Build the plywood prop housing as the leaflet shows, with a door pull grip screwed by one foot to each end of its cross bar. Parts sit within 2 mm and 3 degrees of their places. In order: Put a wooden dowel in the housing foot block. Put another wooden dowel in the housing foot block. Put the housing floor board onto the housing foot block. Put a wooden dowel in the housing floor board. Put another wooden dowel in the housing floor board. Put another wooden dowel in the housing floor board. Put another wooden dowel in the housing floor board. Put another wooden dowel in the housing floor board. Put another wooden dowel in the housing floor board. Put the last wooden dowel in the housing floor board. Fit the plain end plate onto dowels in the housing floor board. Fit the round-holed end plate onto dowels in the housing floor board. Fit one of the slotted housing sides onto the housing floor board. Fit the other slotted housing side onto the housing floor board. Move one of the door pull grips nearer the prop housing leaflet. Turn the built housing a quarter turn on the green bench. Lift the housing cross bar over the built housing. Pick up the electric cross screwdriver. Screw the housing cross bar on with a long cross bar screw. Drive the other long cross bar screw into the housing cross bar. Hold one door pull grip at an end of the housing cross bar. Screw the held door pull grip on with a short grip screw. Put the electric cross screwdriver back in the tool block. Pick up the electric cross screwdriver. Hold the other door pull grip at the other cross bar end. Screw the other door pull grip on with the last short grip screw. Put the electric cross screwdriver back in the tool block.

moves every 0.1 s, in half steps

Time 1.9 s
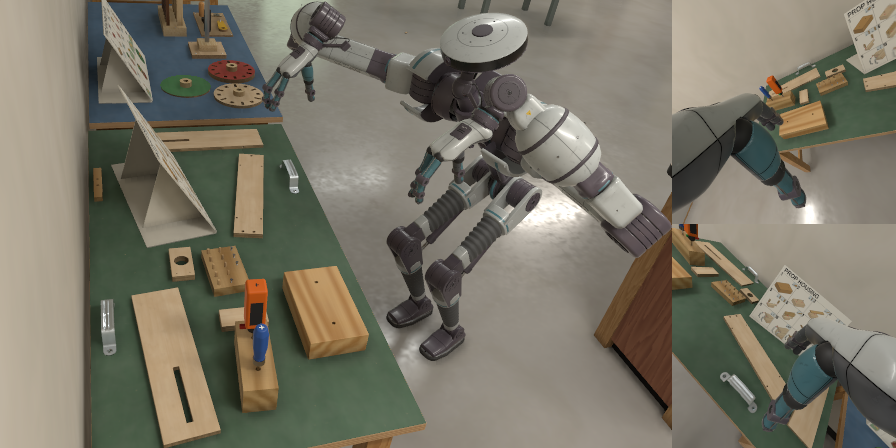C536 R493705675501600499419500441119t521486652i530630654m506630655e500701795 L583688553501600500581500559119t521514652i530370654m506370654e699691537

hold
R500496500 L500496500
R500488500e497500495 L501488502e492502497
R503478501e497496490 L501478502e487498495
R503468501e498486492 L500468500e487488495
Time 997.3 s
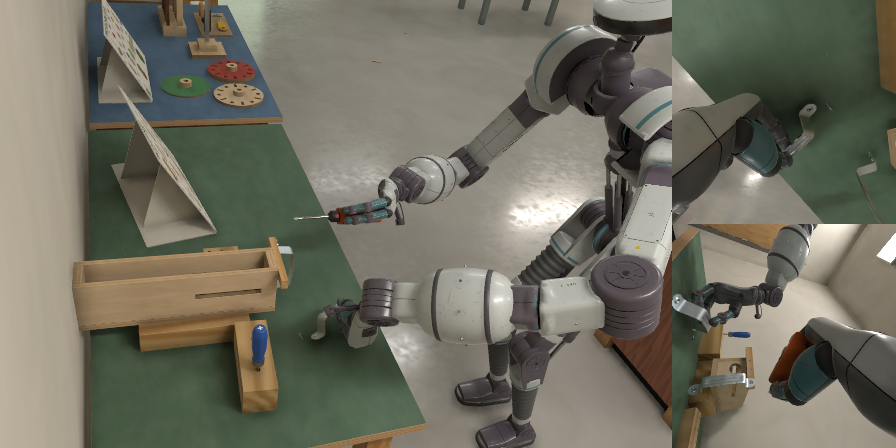C536 R535719557409515463525447419035t526530654i530587655m505585654e641752688 L537756513473535589470408527002t521458653i530437654m505435654e649670449

L501500502
hold
hold
hold
L503492483499504498500
L504486462498508496500
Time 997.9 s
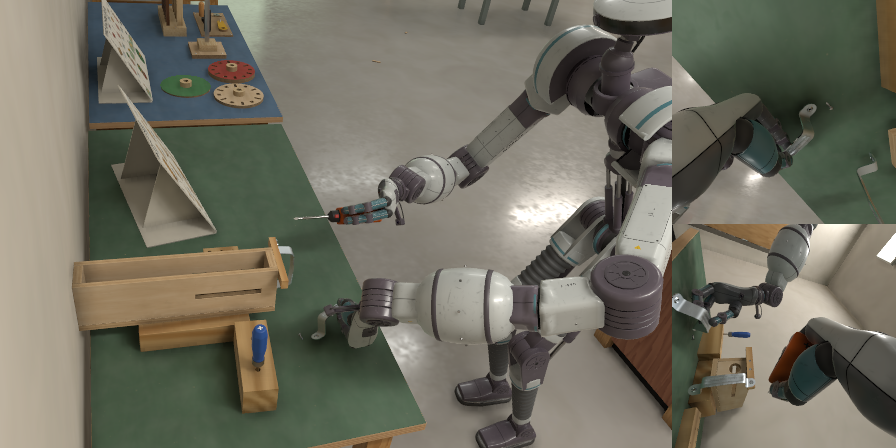C536 R535719557409515463525447419035t526530654i530587655m505585654e641752688 L537757513473535590470408527002t521458653i530437654m505435654e649670449

L505484440496512497500
L507490428497516499500
L509494413497518499500e492492502
L511498404496522497500
L511498404496522497500
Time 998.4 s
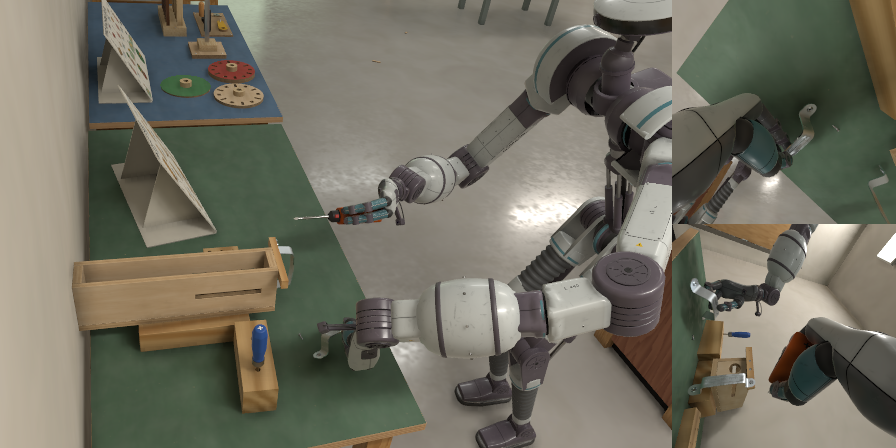C536 R535719557408515463525447419035t526530654i530587655m505585654e641752688 L540754492487538592473410534002t521458653i530437654m505435654e648668449

L510502415497520499500
L507510441497514499500
L505518469497508499500
L502516490
hold
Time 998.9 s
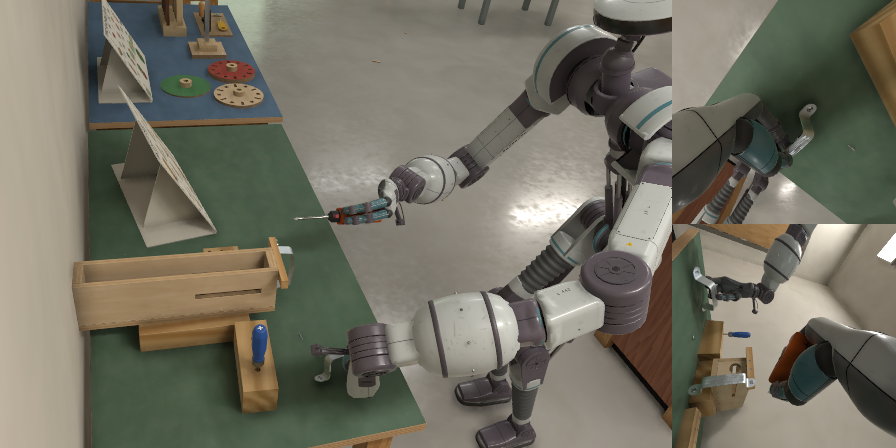C536 R535719557408515463525447419035t526530654i530587655m505585654e641752688 L542757479498540592476411538002t521458653i530437654m505435654e645670452

hold
Li499516493m501507497
hold
L500502500
L500506500
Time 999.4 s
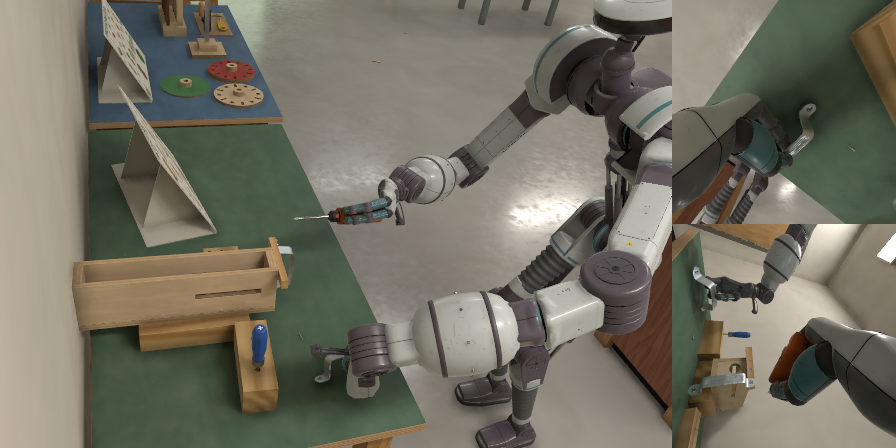C536 R535719557409515463525447419035t526530654i530587655m505585654e641752688 L542757479498540592476411538002t521458653i529437654m505435654e645670452

L500508500
L500508500
L500506500
L500506500
L500508500
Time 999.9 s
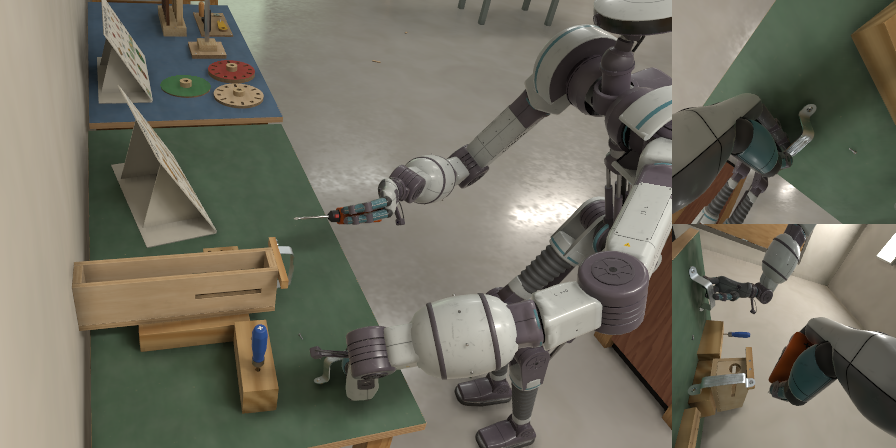C536 R535719557408515463525447419035t526530654i530587655m505585654e641752688 L542759479498540592476411538002t520459653i529438654m505435654e645671452

L500500500
hold
hold
hold
hold
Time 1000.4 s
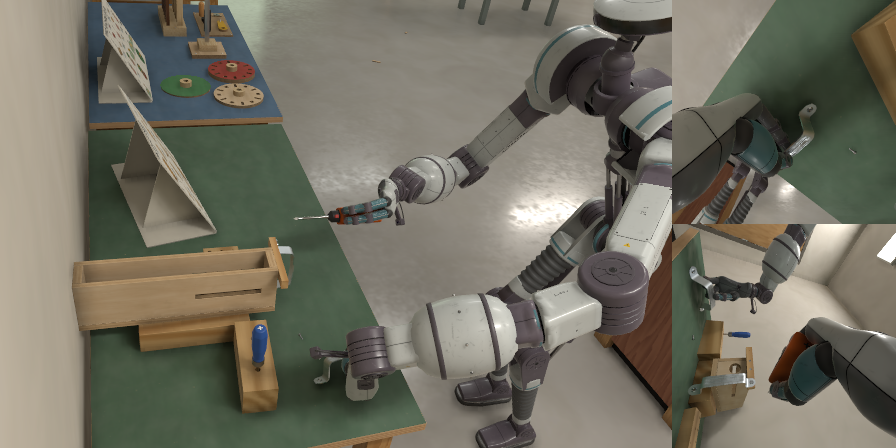C536 R535719557408515463525447419035t526530654i530587655m505585654e641752688 L542759479498540592476411538002t520459653i529438654m505436654e645671452

hold
hold
L502500499501500502500
L502500499504500503500
L503500496505500502500
L501500497505500502500
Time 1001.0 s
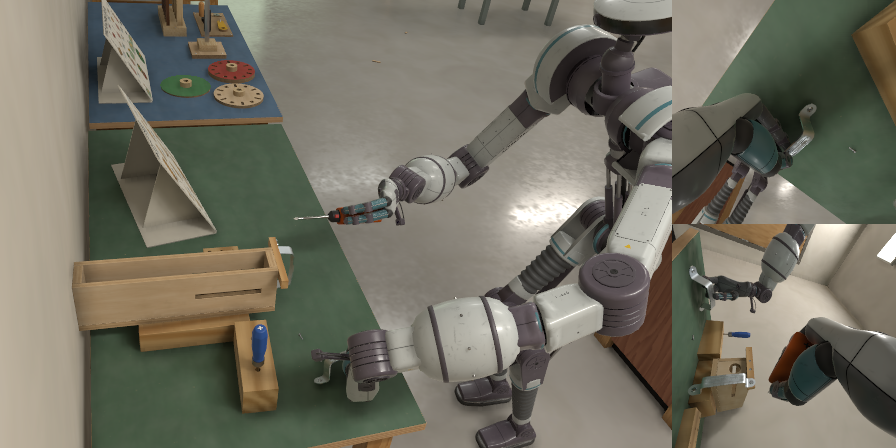C536 R535719557409515462525447419035t526530654i530587655m505585654e641752688 L542759479497538592477410537002t520459653i529438654m505436654e645672452

L501500497504500503500t504477492i500515493
L501502497504500503500
L503502496504500503500
L502502499505500502500i498514494
L502502499505500502500
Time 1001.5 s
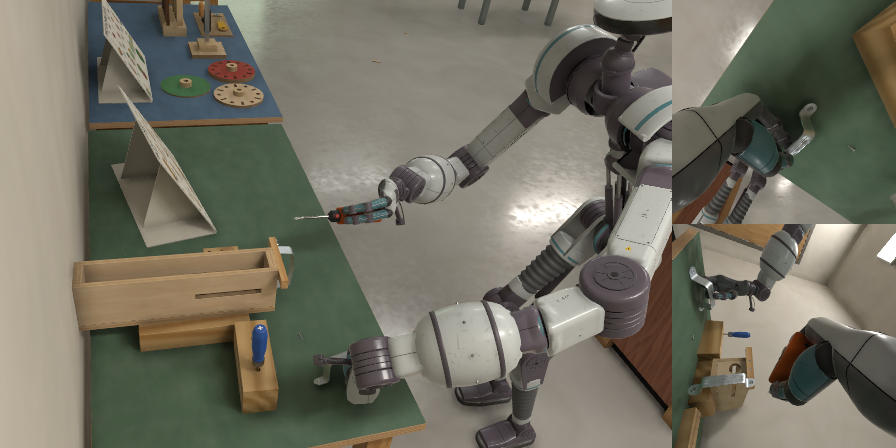C536 R535719557409515462525447419035t526530654i530587655m505585654e641752688 L542759478497534594479408533002t522459653i532438654m505436654e646673452

L501502497504500503500
L501502497504500503500
L501502497504500503500
L501502497505500502500
L501502497505500502500
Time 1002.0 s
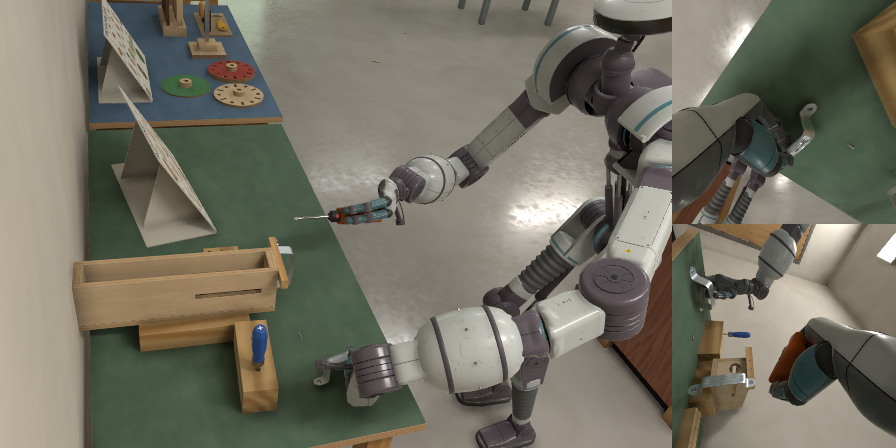C536 R535719557409515462525447419035t526530654i530587655m505585654e641752688 L542759478496531595481406530002t522459653i532438654m505436654e646675452

L501502497504500503500
L501502497504500503500
L503502496504500503500
L502502499505500502500
hold
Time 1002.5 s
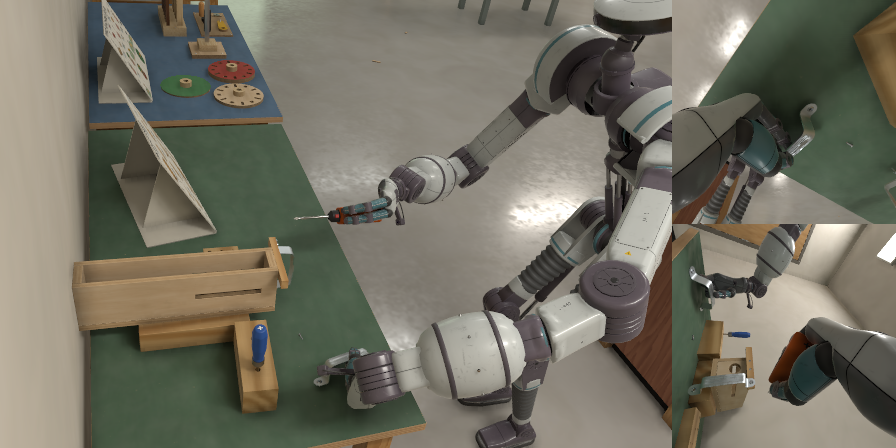C536 R535719557409515462525447419035t526530654i530587655m505585654e641752688 L543759477496526596483405525002t522459653i532438654m505436654e647676452

L500500500
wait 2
Lt501486496i498509496m501504498
Lt500498500i500502500m500501500
Lt500501500i500499500m500499500
Li500499500
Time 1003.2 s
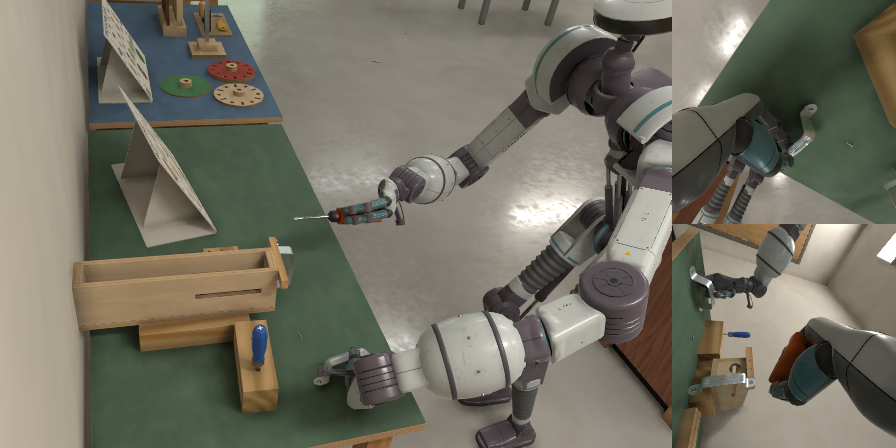C536 R535719557409515463525447419035t526530654i530587655m505585654e641752688 L543759477496526596483405525005t522461654i532437655m505435654e647676452

Lt500500499i500499499m500499499
Lt501500499i501496500m500498500
Lt501502499i501493500m500495500
Lt501504500i501484500m500488501
Rt501528492m501493498 Lt500503500i500481498m500486501
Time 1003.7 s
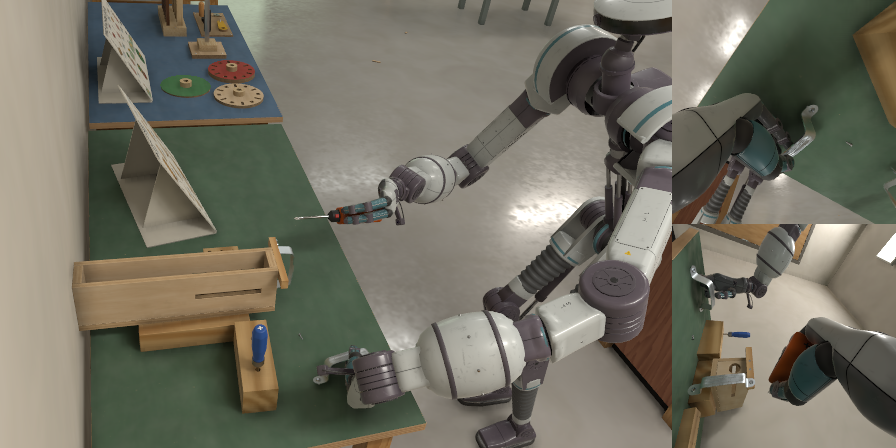C536 R535719557408515463525447419035t526530654i530587655m505585654e641752688 L543759477496526596483405525011t522464653i532433655m505433653e647676452

L501504497t499500500i498487499m500485501
L503508492500500500500i498496500m501485502
L506510484496500497500i498502501m501484502
L508510480495500498500t500498500m501484503
Lt500497500m500484503
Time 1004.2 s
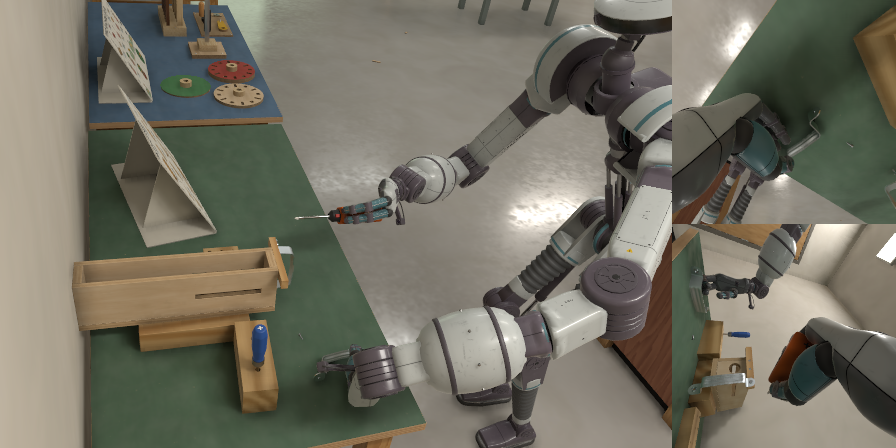C536 R535719557408515463525447419035t527530654i530587655m506585654e641752689 L543758477496529595481406528020t521464653i530422654m506426652e647675452

L506512488500502500500m500485503
L506512488499502498500m500486503
L508512485497500499500
L510512484497500499500
L509510482496500497500m499489502
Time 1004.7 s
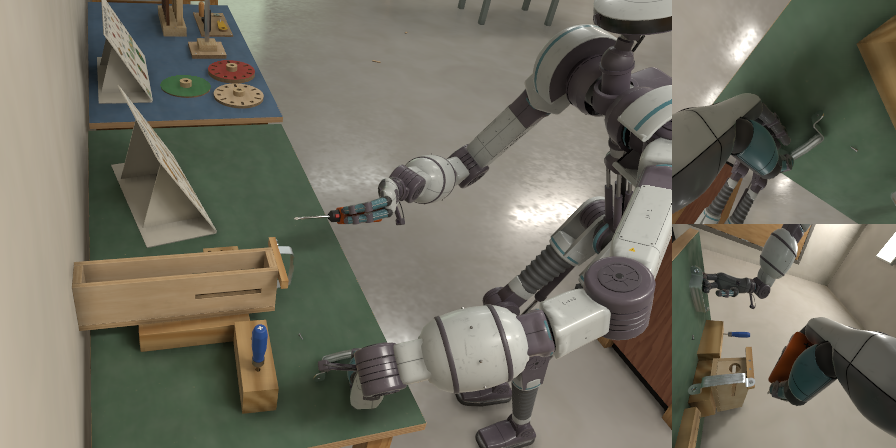C536 R535719557408515462525447419035t527530654i530587655m506585654e641752689 L544758474496534594480408532019t521462653i530423655m507420654e648673451

L510510484496500497500m499490502
L508510485496500497500m499492502
L508508485496500497500
L508506485496500497500m499495501
L509504482496500497500m499497500
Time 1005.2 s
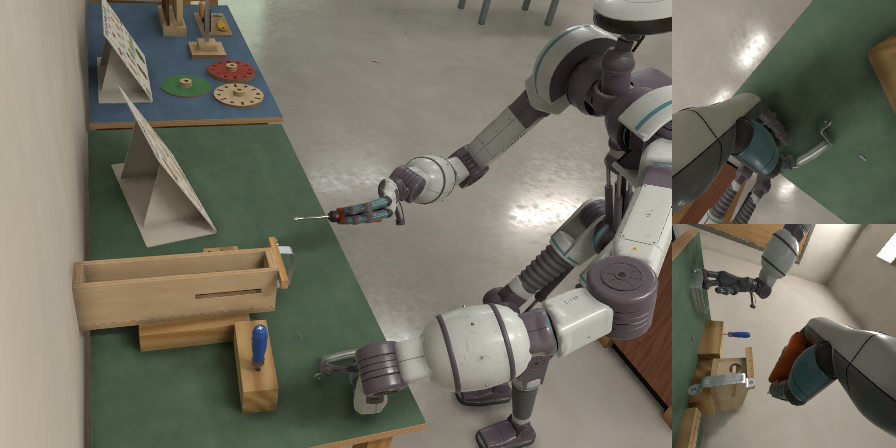C536 R535719557409515462525447419035t527530654i530587655m506585654e641752688 L546758471497539592477410538022t521462653i530423655m506416656e648672450

L511504481494500496500m500499500
L512502479494500496500m500501499
L511500481491500495500m500502499e503484496
L509498482491500495500m500503499e500482496
L506496486494500496500m501505499
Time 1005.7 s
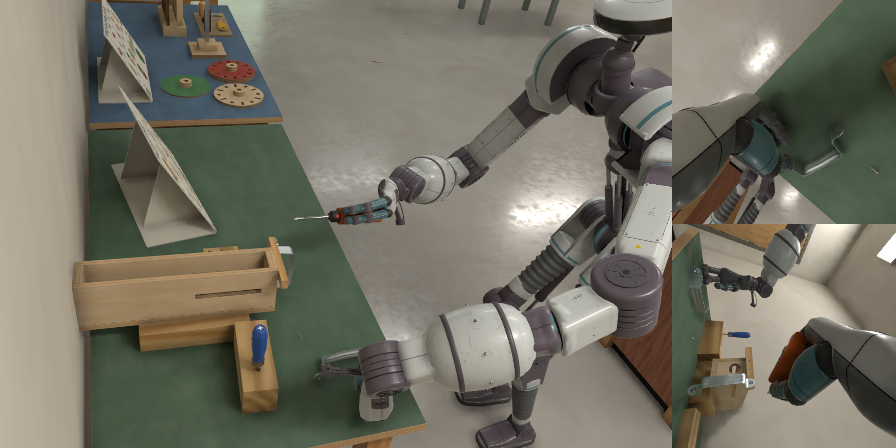C536 R535719557408515462525447419035t527530654i530587655m506585654e641752688 L548759466499546589474414544021t521462653i530423655m505418655e649669449

hold
L501498497m500504500
Lm500502500
hold
hold
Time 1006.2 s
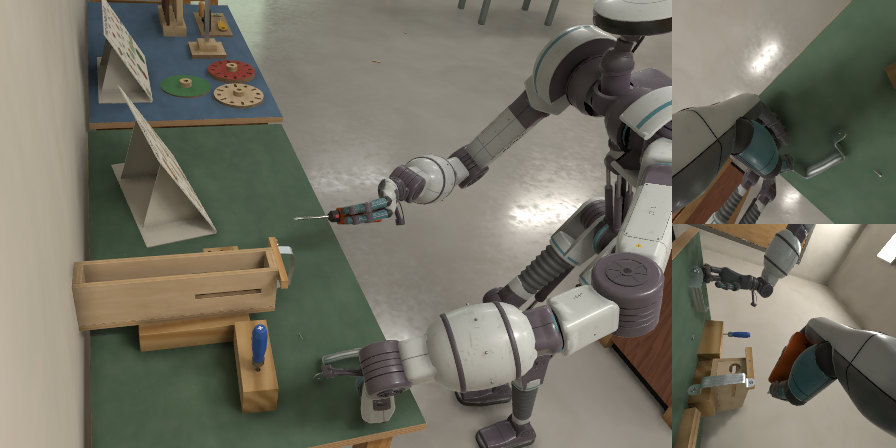C536 R535719557408515463525447419035t527530654i531587655m506585654e641752688 L549759464499547589473415545018t521462653i530423655m506423655e649668449

L501484502
L501466502
L500452500498500501500
L502450499
L502446499
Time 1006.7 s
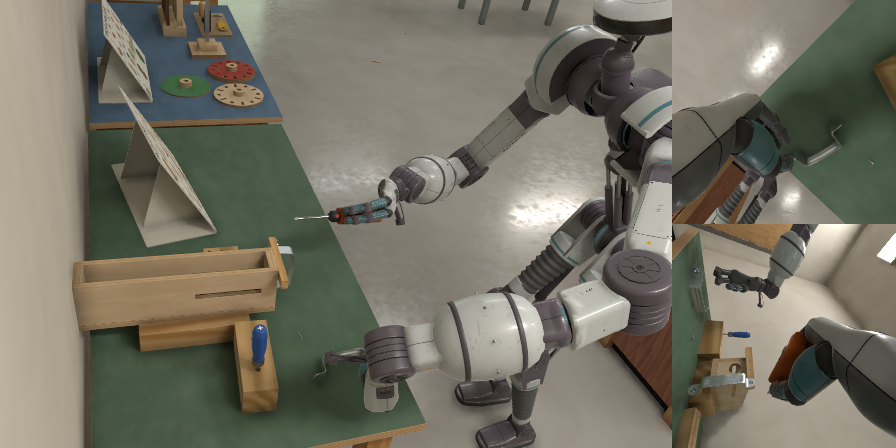C536 R535719557409515462525447419035t527530654i531587655m506585654e641752688 L549749464499547588473415545018t521462653i530423655m506423655e651665447

L500446500
L500456500e505476496
L500466500
L500480500
hold
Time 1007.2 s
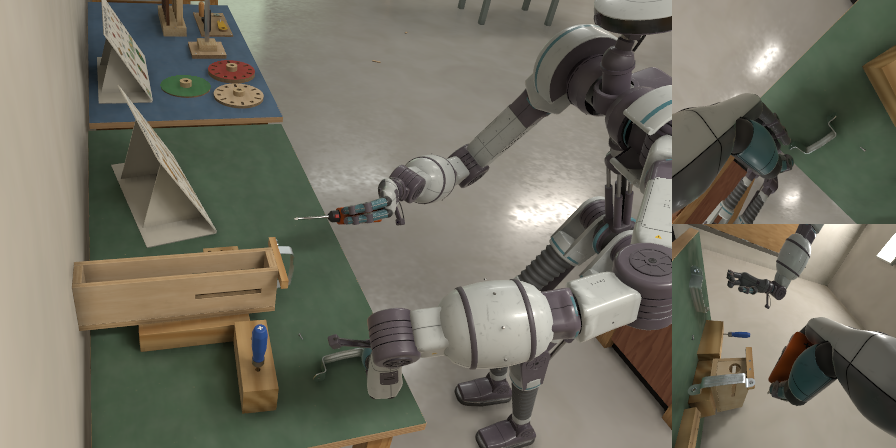C536 R535719557409515462525447419035t527530654i531587655m506585654e641752689 L549740465499547588473415545018t521462653i530423655m506423655e653660445

L500500500
hold
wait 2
Lt500501501i500497501
Lt500512503i499485503m500509493
Lt500530503i496466503m501522471
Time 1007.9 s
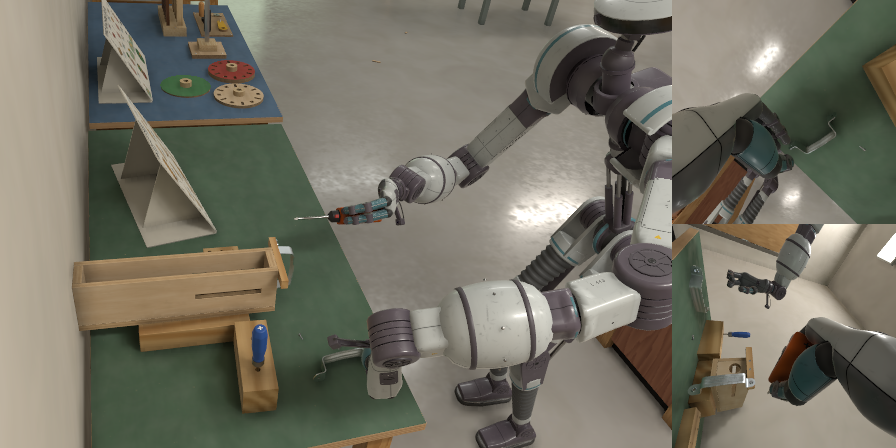C536 R535719557408515463525447419035t527530654i531587655m506585654e641752689 L549740465499547588473415545022t521464654i530419656m506424653e653660445

Lt500544499i494456498m502524450
Lt501539497i493463495m502512451
Lt500526496m501502468
hold
Lm500500495
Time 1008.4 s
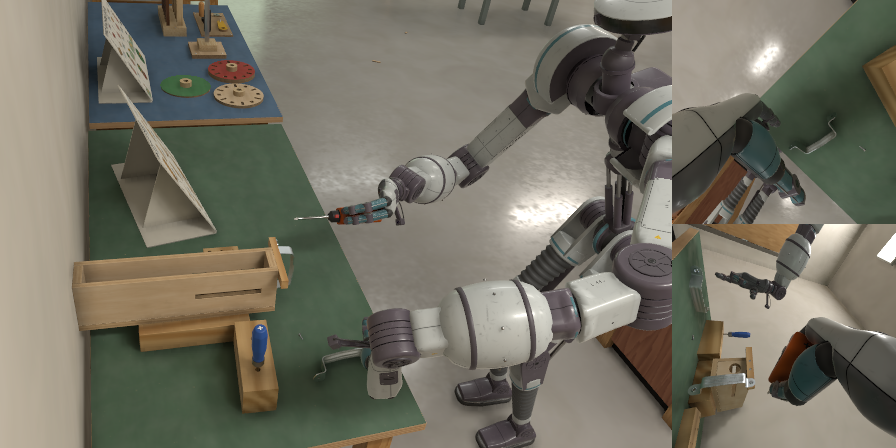C536 R535719557408515463525447419035t527530654i531587655m506585654e641752689 L549740465499547588473415545084t521512652i522371653m508446595e653660445

hold
L495500507498504501500t500496501i499503501
L485500516494510505500t500492501i499506502
L474500524485516510500t500489501i500509502
L470496525480520514500t500489500i500511501
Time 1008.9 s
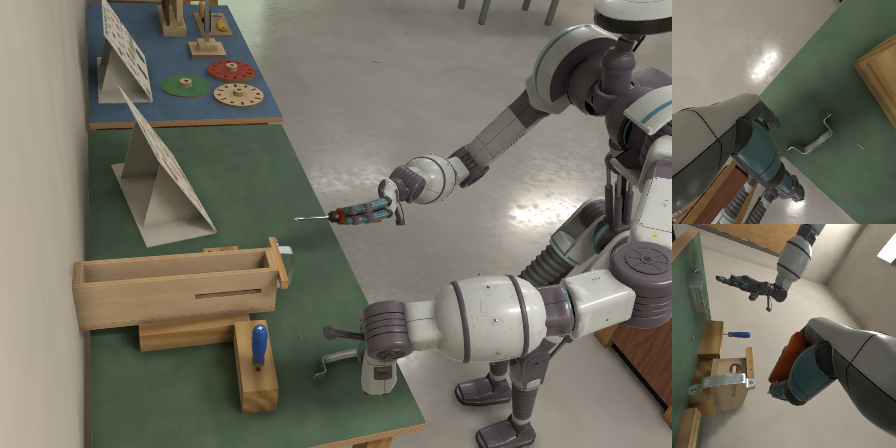C536 R535719557408515463525447419035t527530654i531587655m506585654e641752688 L546740467503551586479417551074t521506653i521376655m508446593e651659446

L470492525476524516500t500489500i500511500
L477492522475526517500t500489500i500510500
L480494518475526517500t500489500i500510500
L484494512475526517500t500490496i500510497
L486496511475526517500t501489489i500510492
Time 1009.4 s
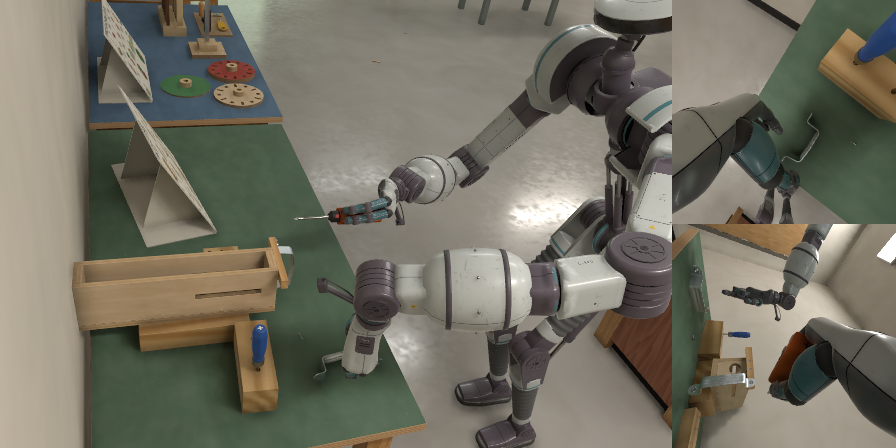C536 R535719557408515463525447419035t527530654i531587655m506585654e641752688 L540739471513569571504428570048t522489653i521394654m508446593e648655447

L487498511476526518500t502489484i501510487e505480496
L489500510476526518500t502492485i503509484
L489502510476526518500t502494490i503509488
L490506511475526517500t500493495i502509493
L488510512475526517500t500491498i501510498
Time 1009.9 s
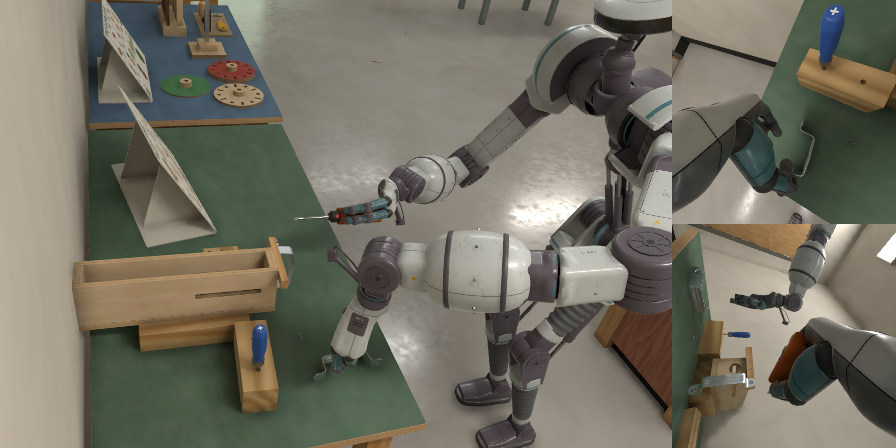C536 R535719557409515462525447419035t527530654i531587655m506585654e641752689 L537740473515585550532448579026t524475634i525410636m508446593e649652446

L487514515475526517500t500491499i501510500
L484518519476524518500i501510500
L481518525476524518500t500496500i500505500
L478522528476526518500t500494500i501504500e487500506
L474524534475526517500t500501500e481500511
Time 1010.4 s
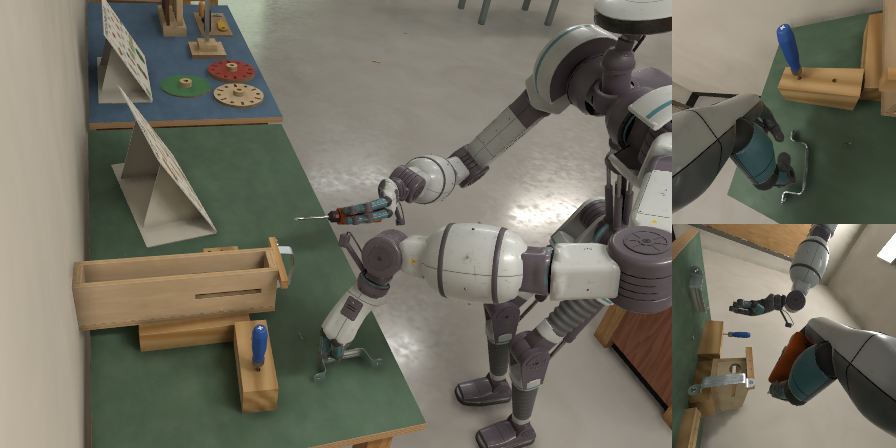C536 R535719557408515463525447419035t527530654i531587655m506585654e641752688 L533745477510596527557472577010t524465634i526422635m508446593e648652447

L470524543475526517500t500499498i501507498m500500498e474506515
L460524555476526518500t500502500i500501500m500499500e464512522
L455530564476526518500t500497500e455518531
L446528572476526518500t500496501m500500501e448520539
L444532578476524516500t500499500i500501500e442524546
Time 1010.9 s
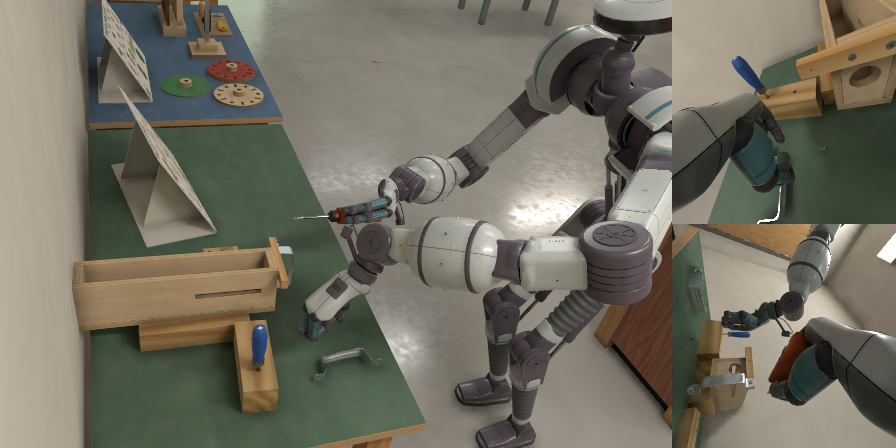C536 R535718557408515463525447419035t527530654i531587655m506585654e641752688 L521752491499600504576499564008t524463633i527424635m508445593e638654454

L456544565480520514500t501495497i501506497m500500497e449532542
L472544538487512511500t500498500i500499500m501500500e469528528
L491544513494506505500i500498500m500500501e485526516
L501538502m500500502e495522509
L501520497e498512505
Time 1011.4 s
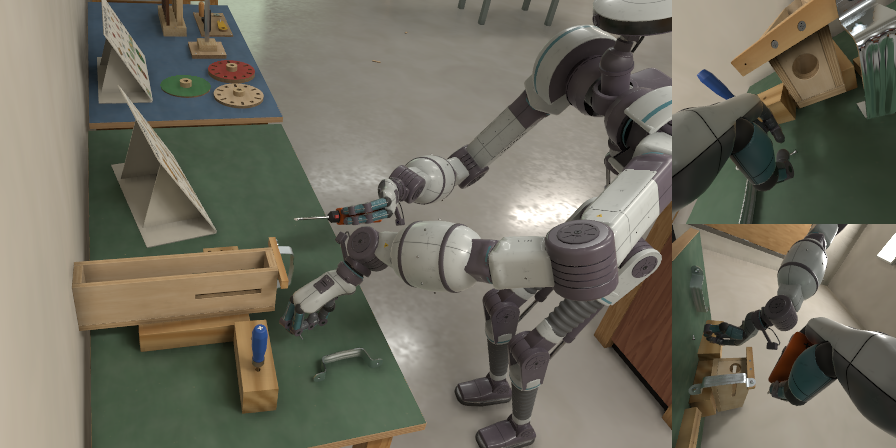C536 R535719557408515463525447419035t527530654i531587655m506585654e641752688 L515763500492600494583510555004t524460633i527424635m508446593e630661461

L502512499
hold
L498500501
hold
hold
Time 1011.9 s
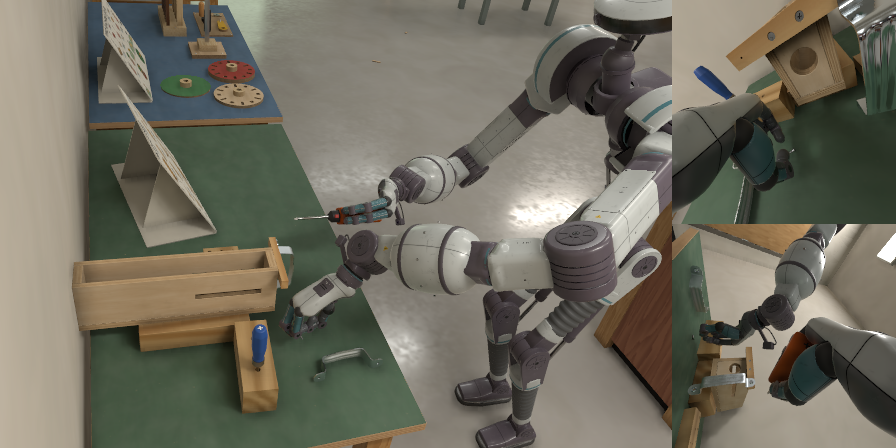C536 R535719557409515463525447419035t527530654i531587655m506585654e641752689 L515764500492600494583510556004t524460633i527424635m508446593e630662461

hold
hold
L501506502500502500500
L499512503501504502500
L498516505501506502500
L497514504
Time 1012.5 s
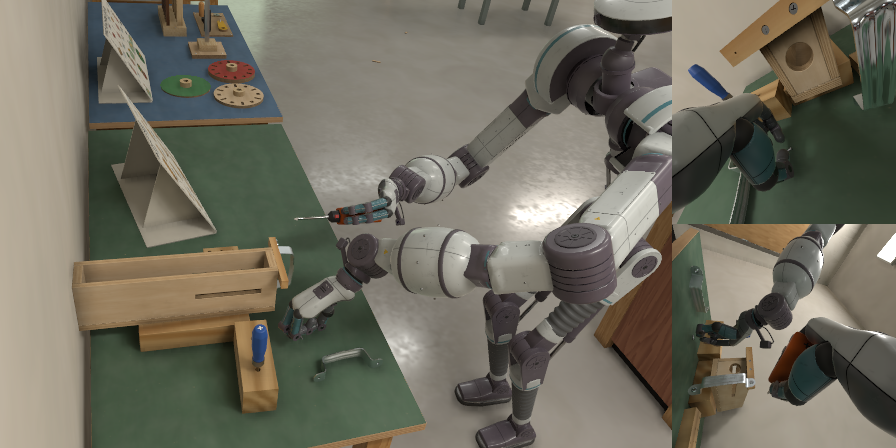C536 R535719557409515463525447419035t527530654i531587655m506585654e641752689 L514766500491599495584510554004t524460633i527424635m508446593e630663461

L499510503500504500500
hold
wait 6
L500500500
L500502500
L500504500
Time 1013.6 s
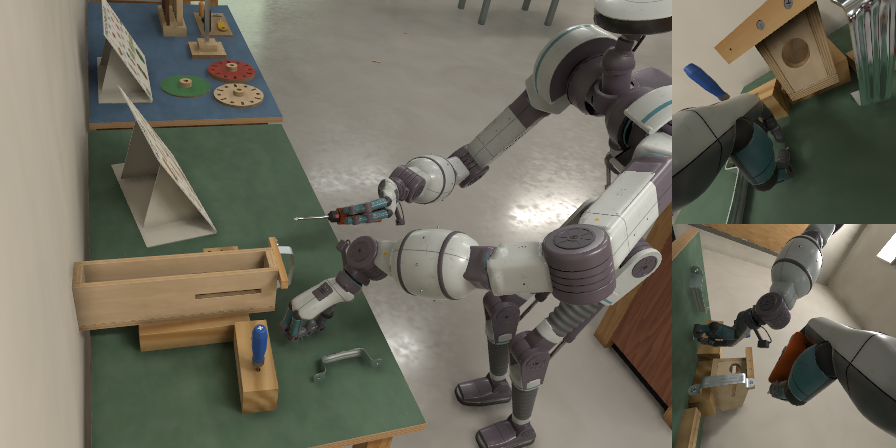C536 R535719557408515463525447419035t527530654i531587655m506585654e641752689 L514768500491599495585510552004t524460633i527424635m508446593e630664462

L500506500
L500506500
L500504500
L499504498498498501500
L499504498
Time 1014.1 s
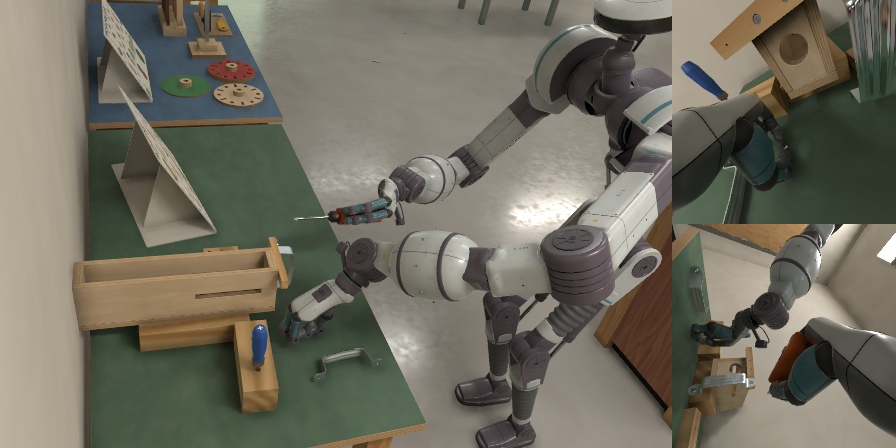C536 R535719557409515463525447419035t527530654i531587655m506585654e641752688 L514769500491599495585510552004t524460633i527424635m508446593e630665462

L500506500
L502506499
L502506499
L500500500
hold
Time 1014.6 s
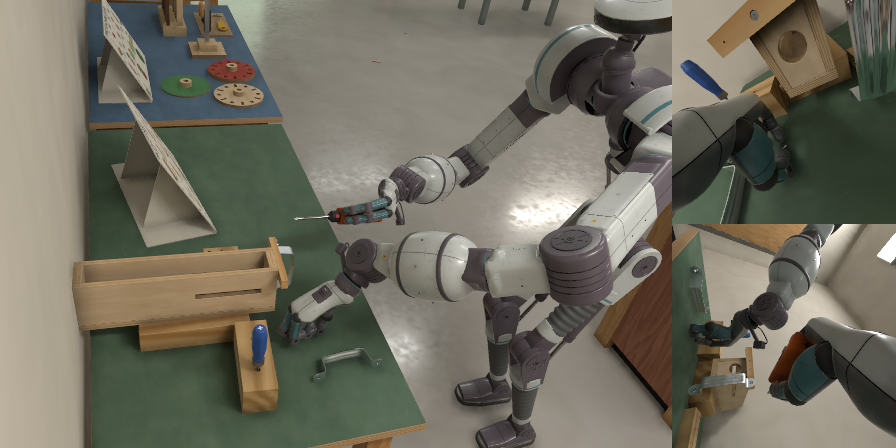C536 R535719557409515463525447419035t527530654i531587655m506585654e641752689 L514770500491599494584511553004t524459633i527424635m508446593e629666462

L500500500
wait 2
Lt500501500
hold
L502500499501500497500
L501500497503500496500
L499498498504500494500
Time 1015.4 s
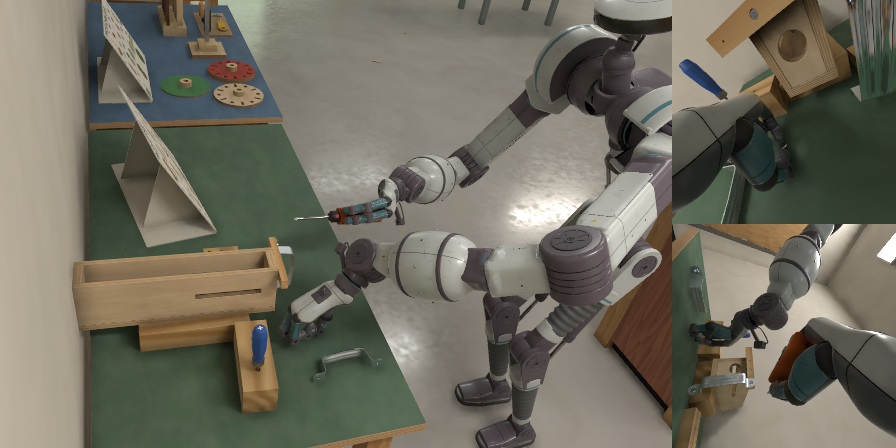C536 R535719557408515463525447419035t527530654i531587655m506585654e641752689 L514770500492600495584509553005t524460633i527424635m508446593e629665462

L499498498504500494500
L498498501505502496500
L499500498505502496500
L499500498502500495500
L499500498502500495500
